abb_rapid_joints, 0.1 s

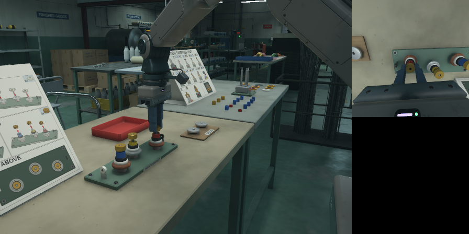R joints -11 43 -34 85 26 61 149, 628 -107 83, 0 0 -100, -3 100 0, 24. Torso joints 493. Base. Camera 232 543 326, 44 -86 -27, -89 -46 0
MoveAbsJ [-11.1,43.0,-34.3,84.8,26.4,60.6,148.8], vmax, fine, tool0;
g_MoveTo 23.5;
Set_torso [493.4];
Set_base [0.0,0.0,0.0];

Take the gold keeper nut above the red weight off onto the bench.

MoveAbsJ [-7.2,41.4,-27.7,84.8,21.0,59.3,123.5], vmax, fine, tool0;
g_MoveTo 0.0;
